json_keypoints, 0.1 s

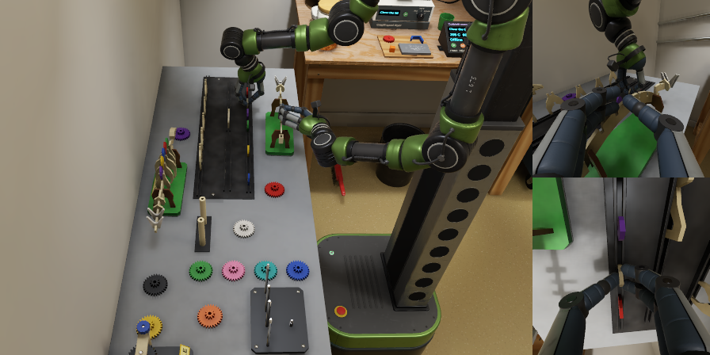R 511 -312 897, 9 -6 -99, 99 10 9, 0, tips 0 -9 144, 12 8 147, -12 7 146. L 398 -148 988, 67 -74 -7, -74 -65 -18, 3, tips 0 11 146, 12 -10 147, -12 -9 146. Base. Camera 549 1067 1945, -6 -69 -72, -100 4 5
{"right": {"points": [499.9, -304.8, 1016.5, 501.1, -312.8, 896.3, 520.9, -310.8, 898.1], "thumb": [0.0, -8.7, 144.3], "index": [11.5, 7.9, 146.6], "middle": [-11.5, 6.9, 145.8]}, "left": {"points": [317.6, -60.0, 996.7, 389.9, -155.9, 985.8, 406.7, -140.8, 989.9], "thumb": [0.0, 10.6, 145.7], "index": [11.5, -9.5, 146.7], "middle": [-11.5, -9.4, 146.3]}, "base": [0.0, 0.0, 0.000]}

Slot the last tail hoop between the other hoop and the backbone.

{"right": {"points": [500.3, -304.4, 1023.8, 501.4, -312.3, 903.6, 521.3, -310.3, 905.4], "thumb": [0.0, 15.3, 130.6], "index": [11.5, -13.1, 135.7], "middle": [-11.5, -11.1, 136.4]}, "left": {"points": [316.1, -58.5, 990.2, 388.8, -153.8, 977.9, 404.5, -139.9, 981.4], "thumb": [0.0, 10.1, 145.8], "index": [11.5, -9.4, 146.8], "middle": [-11.5, -5.7, 145.1]}, "base": [0.1, 0.0, 0.000]}
